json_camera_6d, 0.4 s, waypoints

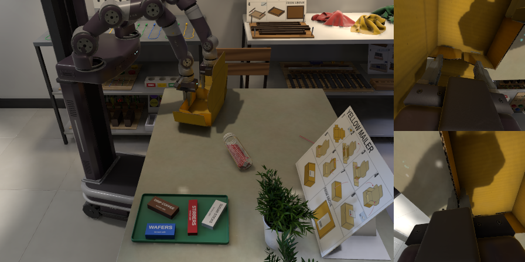R -43 -140 1687, 3 82 57, 95 16 -27, 7. L 71 -222 1731, 4 83 56, -95 -13 27, 71. Base. Camera 1628, -3 -82 -57
{"right": {"position": [-0.043, -0.140, 1.687], "rotation": [0.314, -0.551, 0.773, 0.949, 0.155, -0.275], "gripper": 0.007}, "left": {"position": [0.071, -0.222, 1.731], "rotation": [-0.298, 0.547, -0.782, -0.954, -0.133, 0.270], "gripper": 0.071}, "base": [0.000, 0.000, 0.000]}

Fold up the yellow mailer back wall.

{"right": {"position": [-0.043, -0.135, 1.690], "rotation": [0.314, -0.550, 0.774, 0.949, 0.160, -0.271], "gripper": 0.000}, "left": {"position": [0.065, -0.215, 1.735], "rotation": [-0.299, 0.550, -0.780, -0.954, -0.153, 0.258], "gripper": 0.060}, "base": [0.000, 0.000, 0.000]}
